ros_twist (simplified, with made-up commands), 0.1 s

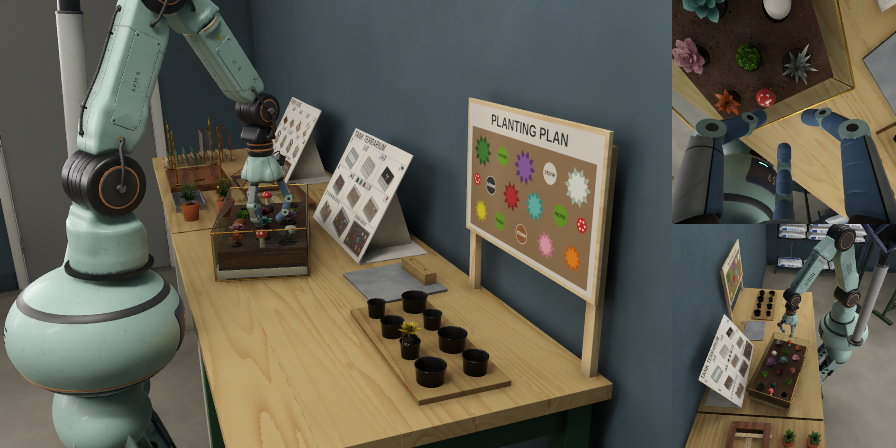R 324 179 158, 0 1 -100, 33 -94 -1, 46, tips 0 -31 147, 27 15 147, -27 16 146. Base. Camera 60 -1293 626, 27 91 -32, 95 -30 -4

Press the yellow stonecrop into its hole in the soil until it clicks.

twist: {linear: {x: 0.078, y: -0.224, z: 0.004}, angular: {x: 0.00, y: -0.03, z: 0.11}}
gripper: {position: 0.047}
thumb: {thumb_x: 0.000, thumb_y: -0.009, thumb_z: 0.000}
index: {index_x: 0.000, index_y: 0.000, index_z: 0.000}
middle: {middle_x: -0.009, middle_y: 0.000, middle_z: 0.000}
cmd_vel: {linear: {x: 0.000, y: 0.000}, angular: {z: 0.00}}
